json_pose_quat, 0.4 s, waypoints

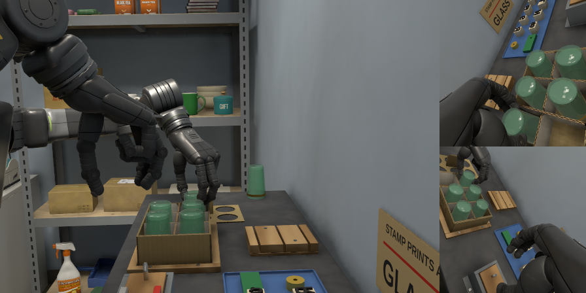R 437 -247 195, 0 0 -100, 81 59 0, 47, tips 15 16 124, 24 78 126, 6 78 126, -10 40 66, -21 39 60. L 517 63 84, 0 -1 -100, -71 70 0, 35, tips 15 -21 124, 23 -70 125, 6 -71 125, -10 -43 56, -22 -42 50. Base. Camera 551 -802 328, 2 99 -16, 100 -3 -2
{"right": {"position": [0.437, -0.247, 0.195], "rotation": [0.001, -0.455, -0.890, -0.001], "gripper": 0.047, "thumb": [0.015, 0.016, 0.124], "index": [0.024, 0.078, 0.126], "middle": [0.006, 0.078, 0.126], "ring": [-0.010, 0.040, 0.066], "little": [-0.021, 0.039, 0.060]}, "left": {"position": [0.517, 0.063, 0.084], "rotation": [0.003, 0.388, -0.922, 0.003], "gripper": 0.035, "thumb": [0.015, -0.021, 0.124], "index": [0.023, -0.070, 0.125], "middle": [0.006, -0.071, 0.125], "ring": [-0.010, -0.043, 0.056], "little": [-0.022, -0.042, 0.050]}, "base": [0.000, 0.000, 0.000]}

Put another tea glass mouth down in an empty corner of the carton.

{"right": {"position": [0.437, -0.248, 0.194], "rotation": [0.000, -0.451, -0.892, -0.001], "gripper": 0.048, "ring": [-0.010, 0.040, 0.065], "little": [-0.021, 0.039, 0.059]}, "left": {"position": [0.517, 0.064, 0.082], "rotation": [0.000, 0.386, -0.922, -0.002], "gripper": 0.033, "thumb": [0.014, -0.019, 0.124], "index": [0.023, -0.071, 0.125], "ring": [-0.010, -0.043, 0.055]}}
